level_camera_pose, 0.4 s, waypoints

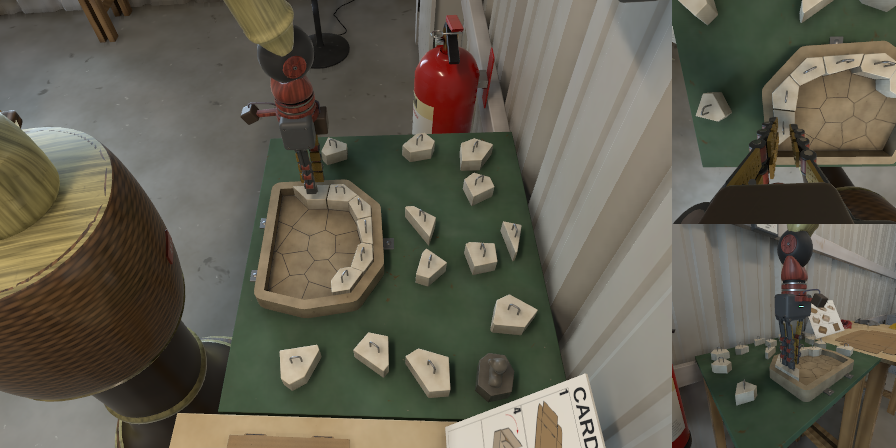R -113 703 639, 0 100 0, -2 0 -100, 18. Base. Camera 780, -7 80 60, 100 9 0
R472676410500600500498500400018 B500500500

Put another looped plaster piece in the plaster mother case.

R489671378500600500464500407018
